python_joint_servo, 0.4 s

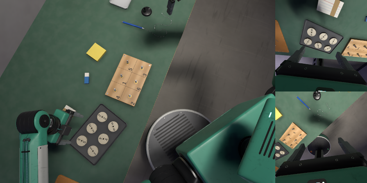R joints 118 35 -94 93 -67 100 -121, 578 -164 333, 0 0 -100, 0 -100 0, 110. L joints 132 82 -125 111 114 -99 62, 428 446 180, -21 -20 -96, 54 -84 6, 102. Torso joints 552. Camera 264 245 978, 18 -12 -98, -55 -83 0
right.servo_j([2.055, 0.617, -1.647, 1.618, -1.166, 1.751, -2.118])
right.gripper.move(0.110)
left.servo_j([2.308, 1.425, -2.189, 1.943, 1.982, -1.722, 1.086])
left.gripper.move(0.102)
torso.move(0.552)

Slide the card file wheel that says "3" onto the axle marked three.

right.servo_j([2.055, 0.657, -1.652, 1.627, -1.175, 1.763, -2.149])
left.servo_j([2.063, 1.449, -2.144, 1.945, 2.008, -1.548, 1.290])
left.gripper.move(0.066)
torso.move(0.553)
